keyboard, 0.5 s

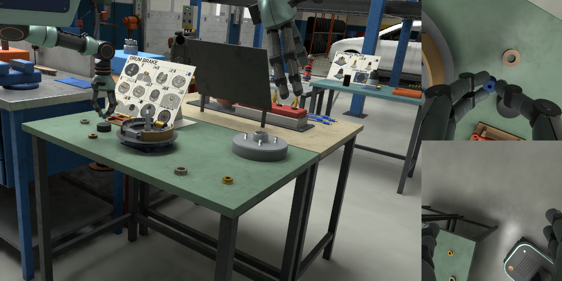R 159 85 683, 44 90 9, -31 25 -92, 126, tips 0 -75 146, 12 74 147, -12 74 147. L -376 393 1431, 2 100 -3, -97 3 22, 5, tips 0 12 145, 12 -10 146, -12 -10 147. Base. Camera 490, 3 31 95, 100 -8 0

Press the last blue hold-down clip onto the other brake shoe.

L> d92 r18 w4 k1 e19 l1 x5
